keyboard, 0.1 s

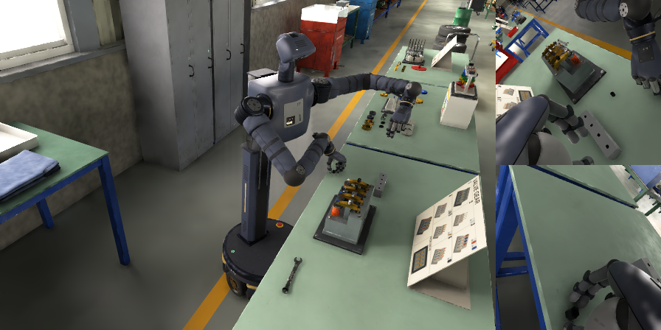R 466 958 1518, 0 100 0, 96 0 29, 24, tips 15 27 124, 23 66 126, 7 66 126, -10 40 66, -21 39 59. L 704 735 1503, 0 100 0, 62 0 78, 23, tips 15 -27 124, 24 -66 125, 6 -66 125, -9 -40 66, -21 -39 59. Base. Camera 1823, 1 53 85, 100 -3 0

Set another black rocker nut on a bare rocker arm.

R> x5 thumb 0 4 0 index 0 -5 0 middle 0 -6 0 L> x1
